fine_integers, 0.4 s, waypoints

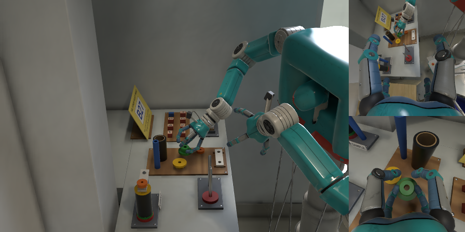R 422 -373 70, 79 3 -61, -41 -71 -57, 43, tips 0 -25 121, 21 0 120, 0 31 123, -31 0 123. L 359 53 376, -5 -78 -63, -95 -16 27, 126, tips 0 73 123, 73 0 123, 0 -73 123, -73 0 123. Base. Camera 903 1018 1091, -26 -82 -51, -94 33 -4
42190,-37348,6984,-23461,9493,-11417,4265,0,-2491,12104,2131,0,12038,0,3114,12270,-3138,0,12290,35884,5253,37636,18657,-13868,6004,12610,0,7273,12311,7281,0,12307,0,-7281,12308,-7281,0,12307,0,0,0

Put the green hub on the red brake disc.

42262,-25039,17858,-23722,9099,-11156,2777,0,-2462,12108,2098,0,12025,0,2094,11998,-2093,0,12008,35891,5277,37633,18656,-13871,6011,12610,0,7274,12311,7282,0,12307,0,-7282,12307,-7282,0,12307,-10,-1,0
